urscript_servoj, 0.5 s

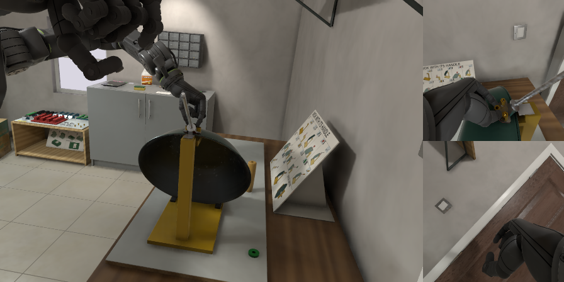R joints 84 63 -56 113 42 -65 50, 602 -279 509, 64 0 -77, 77 0 64, 11, tips 14 23 91, 14 56 92, 5 36 62, -8 34 55, -17 33 50. L joints 117 63 -120 114 66 -42 93, 563 215 315, 16 -50 -85, -95 -31 1, 0, tips 12 -30 104, 14 -49 106, 6 -36 61, -8 -34 54, -18 -33 49. Torso joints 785. Base. Camera 701 -532 538, -11 94 -33, 99 15 8
servoj([1.4686, 1.1017, -0.9721, 1.9749, 0.7301, -1.1289, 0.8753]) # right
rq_move(221) # right
set_thumb([0.014, 0.023, 0.091]) # right
set_index([0.014, 0.056, 0.092]) # right
set_middle([0.005, 0.036, 0.062]) # right
set_ring([-0.008, 0.034, 0.055]) # right
set_little([-0.017, 0.033, 0.050]) # right
servoj([2.0501, 1.1059, -2.1023, 1.9929, 1.1504, -0.7362, 1.6266]) # left
rq_move(255) # left
set_thumb([0.012, -0.030, 0.104]) # left
set_index([0.014, -0.049, 0.106]) # left
set_middle([0.006, -0.036, 0.061]) # left
set_ring([-0.008, -0.034, 0.054]) # left
set_little([-0.018, -0.033, 0.049]) # left
set_torso([0.785])
set_base([0.000, 0.000, 0.0000])

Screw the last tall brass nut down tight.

set_index([0.015, 0.055, 0.092]) # right
set_little([-0.018, 0.033, 0.050]) # right
servoj([1.8021, 1.0443, -1.8463, 1.5624, 2.2074, -0.8133, 0.0595]) # left
set_thumb([0.013, -0.036, 0.103]) # left
set_index([0.015, -0.042, 0.104]) # left
set_middle([0.006, -0.036, 0.058]) # left
set_ring([-0.008, -0.034, 0.051]) # left
set_little([-0.018, -0.033, 0.047]) # left
set_base([0.000, 0.000, 0.0002])
